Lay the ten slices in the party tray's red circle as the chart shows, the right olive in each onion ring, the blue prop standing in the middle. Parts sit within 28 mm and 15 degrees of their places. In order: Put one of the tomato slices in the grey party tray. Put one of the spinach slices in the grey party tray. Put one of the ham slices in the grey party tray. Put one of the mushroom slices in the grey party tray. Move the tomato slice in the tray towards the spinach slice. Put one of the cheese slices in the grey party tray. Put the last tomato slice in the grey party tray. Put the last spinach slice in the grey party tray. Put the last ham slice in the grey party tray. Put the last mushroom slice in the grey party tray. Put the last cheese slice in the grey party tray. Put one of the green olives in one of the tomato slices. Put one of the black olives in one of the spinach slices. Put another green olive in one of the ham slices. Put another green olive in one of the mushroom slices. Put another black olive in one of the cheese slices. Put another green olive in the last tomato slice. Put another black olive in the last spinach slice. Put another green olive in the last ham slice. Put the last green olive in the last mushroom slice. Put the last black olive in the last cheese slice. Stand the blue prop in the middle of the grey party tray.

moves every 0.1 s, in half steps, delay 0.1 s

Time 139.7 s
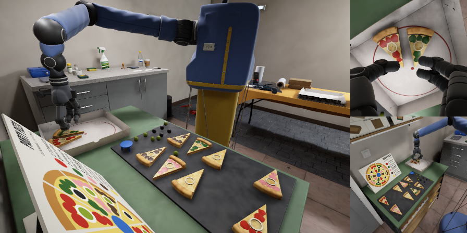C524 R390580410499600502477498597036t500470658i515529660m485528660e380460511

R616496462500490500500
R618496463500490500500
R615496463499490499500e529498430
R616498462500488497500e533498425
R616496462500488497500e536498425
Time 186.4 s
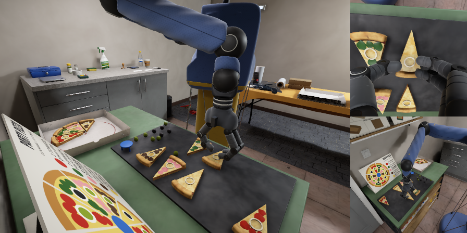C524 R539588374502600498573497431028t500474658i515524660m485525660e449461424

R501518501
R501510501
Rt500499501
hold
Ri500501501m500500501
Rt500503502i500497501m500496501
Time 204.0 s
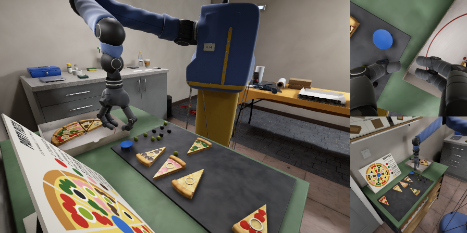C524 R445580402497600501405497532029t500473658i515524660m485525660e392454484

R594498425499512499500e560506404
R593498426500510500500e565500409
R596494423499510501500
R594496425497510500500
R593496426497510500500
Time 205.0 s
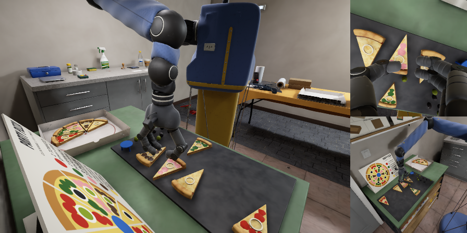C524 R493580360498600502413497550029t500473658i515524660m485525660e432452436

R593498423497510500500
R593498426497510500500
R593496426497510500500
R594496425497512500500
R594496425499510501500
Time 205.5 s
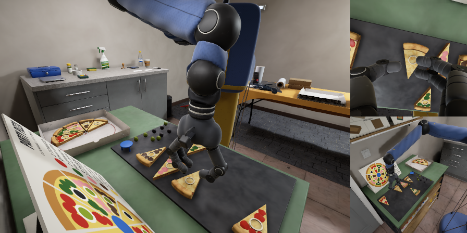C524 R517580339498600502419497558029t500473658i515524660m485525660e458457420

R594498425499510501500
R591500427497510500500
R583504433497510500500
R570508443497510500500
R551516458496508501500
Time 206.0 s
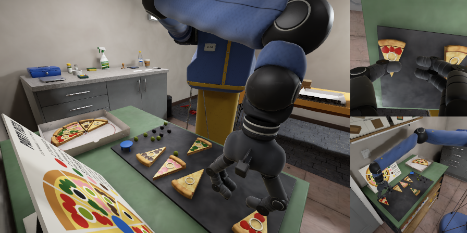C524 R540580319499600503425497566029t500473658i515524660m485525660e491464409

R533520473496506501500
R513514490
hold
R499496501
hold
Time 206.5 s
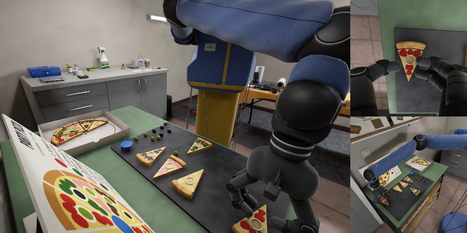C524 R548584312498600502428497569029t500473658i515524660m485525660e504469407

R503500503500500500500
R501518504
R500534506500498500500
R499534504
R500522503500498500500
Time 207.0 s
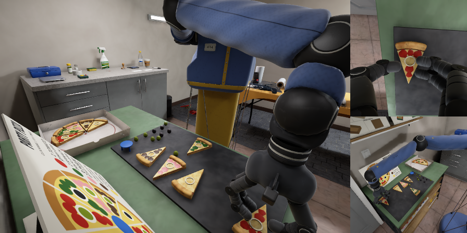C524 R548588312498600502428498569029t500473658i515524660m485525660e504472407

R500510503
hold
Rt500501500
hold
hold
hold
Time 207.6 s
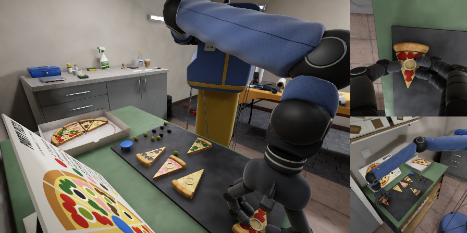C524 R548592312499600502427498568028t500474658i515524660m485525660e504474407

R500498503
R499498504
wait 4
R500500503
hold
hold
Ri500501500
Rm500501501
Rt500499501
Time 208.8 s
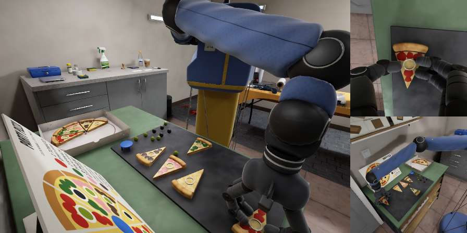C524 R548592313499600502427498568028t500474658i515525660m485525660e504474407

hold
R503500503
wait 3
R500500503t500505500i500492500m500495500
Ri500490500
Ri500495500m500495500
Rt500503500m500495500
Rt500497500m500495500
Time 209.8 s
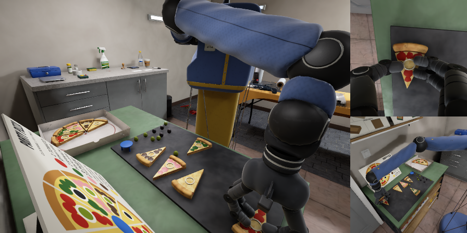C524 R548592313499600502427498568019t500478658i515519660m485520660e504474407

Rt500498500i500498499m500500499
Rt500500499i500497499m500499499
Rt500503499i500496499m500499499
Rt500504499i500496499m500497499
hold
Ri500495498
Rt500504499
Rm500497499
hold
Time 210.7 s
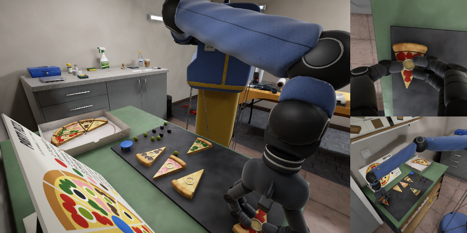C524 R548592313499600502427498568017t500478658i515517660m485518659e504474407

hold
hold
hold
R501498501
R501496501
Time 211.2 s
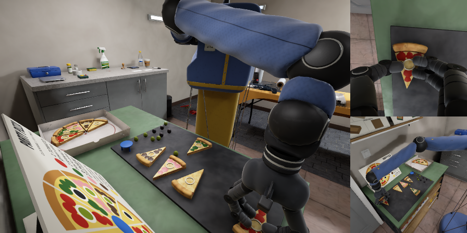C524 R548592313499600502427498568017t500478658i515517660m485518660e504474407

R503490503t500503499i500497499
R501482504t500502499m500497499
R499466504
R496448507t500503499
R480440522500506500500e465458507
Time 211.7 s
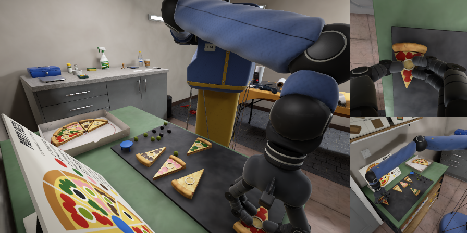C524 R548589313498600502427498568016t500478658i515516660m485517660e503472407

R453444543500520500500e428438515
R426462564500536500500e391452523
R411478578501550499500i500497499m500497499e377460531
R404492582501558499500e374474537
R406496584501560499500e372496541
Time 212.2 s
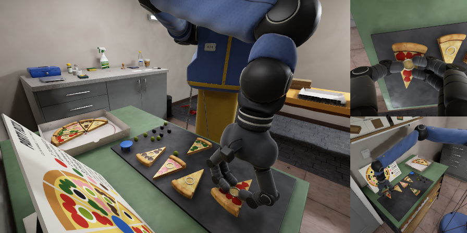C524 R534577325498600501445498584015t500479658i515516660m485517660e479457413

R404498585501564499500t500503499e376500545
R407498582503562497500e391484551
R406498584503562497500i500497499e390490557
R407500585501562499500e390508560
R409500584503562500500e396516562
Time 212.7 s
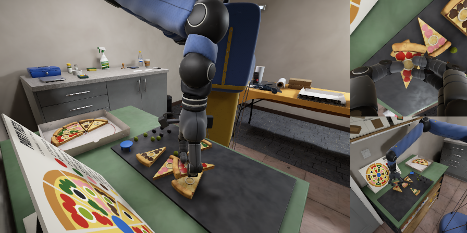C524 R507577349500600501504499600015t500479659i515516660m485517660e440453431

R406500584503562500500e399514568
R407498582501562499500e413488571
R407498582501562499500e414482578
R409496584503562500500
R409498584503562500500
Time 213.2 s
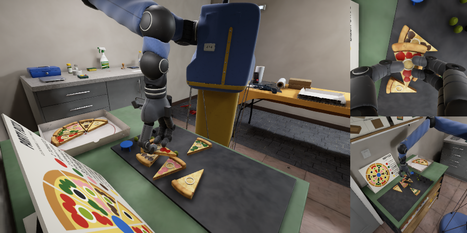C524 R484577369502600501553498585015t500479658i515516660m485517660e420451447

R406500584501562499500
R406500584501562499500e417516601
R407498582503560500500
R410496582501560501500
R410496582501562501500
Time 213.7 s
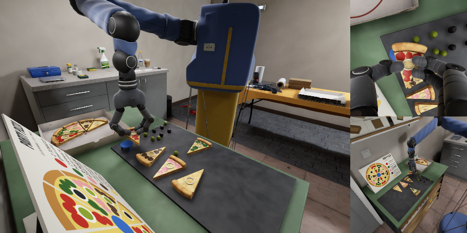C524 R459577391503600501590497543015t500479658i515516660m485517660e397455474

R409496581500562500500e442518610
R407498582501562499500e448516613
R409498581501560499500e455518611
R409498581501560501500e459522613
R410500582501560501500e463526617
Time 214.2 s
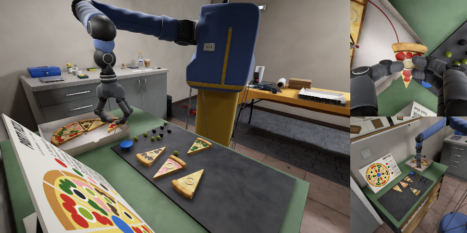C524 R434577413503600499599497487015t500479658i515516660m485517660e382460504

R419508577500560500500e472526609
R426518567501562499500e479528593
R447526549501556501500e488526559
R471532528501542501500
R487528513501526501500
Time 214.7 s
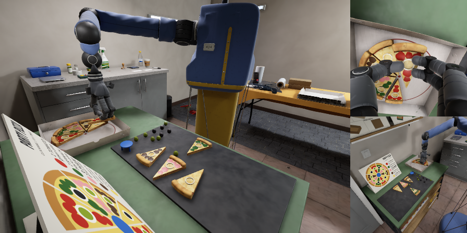C524 R413582432502600498575497434015t500479658i515516660m485517660e376467531

hold
R501498501t500504498
hold
hold
Rm500497499
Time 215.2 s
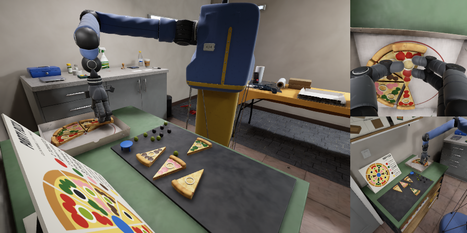C524 R412585433502600498569498428015t500479658i515516660m485517660e375468532

hold
R504496499
hold
R506496500
hold
hold
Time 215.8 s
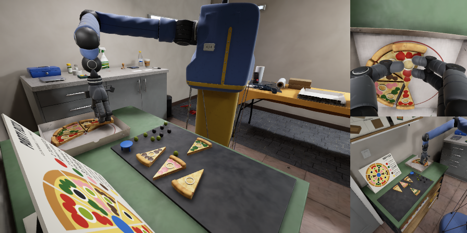C524 R412585433502600498570498428015t500479658i515516661m485517660e375468531

R503506497
R506516494
R504522496
R504524499
R504522501
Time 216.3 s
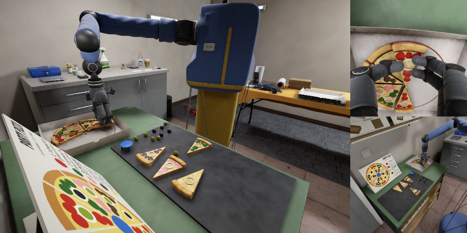C524 R412589432502600499570498428015t500479658i515516661m485517660e376470529

R503518503
R501508501
R503500500
hold
hold
R501498499511500489500t500502499i500498499m500499500
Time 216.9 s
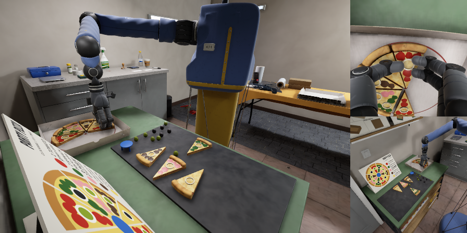C524 R413592432502600499570498428015t500479658i515516660m485517660e376471529

R499496499523500478500t500500501i500499500m500499500e508496456
R497496497529500472500t500498500i500502500m500502500
R497496497526500475500t500497500i500503499m500503500e513488439
R501500501507500493500t500495501i500505499m500505502
R504502504486500514500t500492502i500510499m500508504
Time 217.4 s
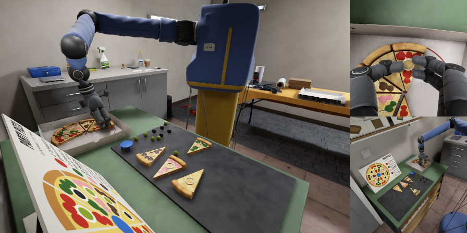C524 R412592432519597515569497428016t500479658i515516661m485517657e377469519

R507504510477500525500t500492502i500511499m500509504
R507502507474500525500t500493502i500510498m500508504e491502548
R506500503483500517500m500506503
R504500501
Ri500501499
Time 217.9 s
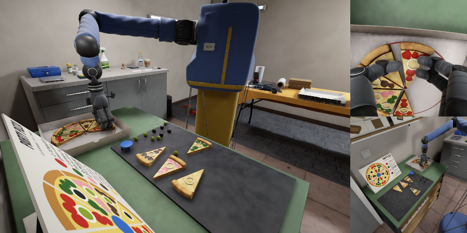C524 R413592432502600499570498429034t500471659i515528660m485527660e376468527

Rt500499501i500499499
Rt500495501i500503499m500505502
R503496503
R500492503i500502499
R493494510
